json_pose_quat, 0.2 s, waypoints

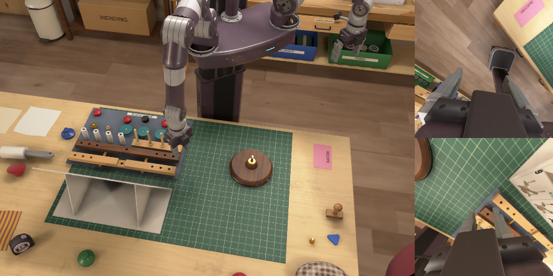R 321 -400 132, 0 2 -100, 29 -96 -2, 40. L 285 344 313, 0 0 -100, 0 -100 0, 94. Base. Camera 1167 -665 1311, -57 25 -78, 42 91 -1
{"right": {"position": [0.321, -0.400, 0.132], "rotation": [0.010, -0.989, -0.149, -0.002], "gripper": 0.040}, "left": {"position": [0.285, 0.344, 0.313], "rotation": [0.001, 1.000, 0.000, -0.001], "gripper": 0.094}, "base": [0.000, 0.000, 0.000]}

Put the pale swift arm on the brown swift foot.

{"right": {"position": [0.292, -0.461, 0.130], "rotation": [0.006, -0.968, -0.250, 0.002]}, "left": {"rotation": [0.000, 1.000, 0.000, -0.001]}}
